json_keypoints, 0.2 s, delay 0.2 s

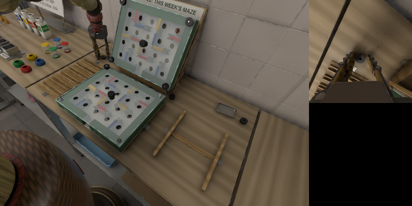R 664 505 883, -2 1 -100, 68 -73 -2, 44. Base. Camera 220 -294 1453, 51 41 -76, 67 -74 5
{"arm": {"points": [666.1, 503.5, 1003.4, 642.5, 527.9, 884.0, 685.8, 481.1, 882.8]}, "base": [0.0, 0.0, 0.000]}

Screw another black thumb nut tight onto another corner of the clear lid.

{"arm": {"points": [665.8, 503.8, 1003.4, 649.4, 520.7, 883.8, 678.5, 489.3, 883.1]}, "base": [-0.1, 0.1, 0.000]}
